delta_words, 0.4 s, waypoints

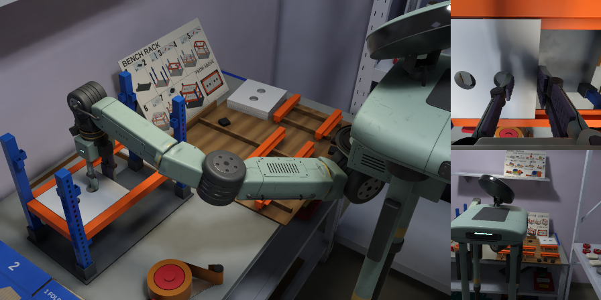R -305 881 960, 0 100 0, 61 0 80, 36. Base. Camera 1043, 1 63 78, 100 -2 0

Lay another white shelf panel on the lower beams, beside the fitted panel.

R right 1 tipaway 0 open 13 B500500500
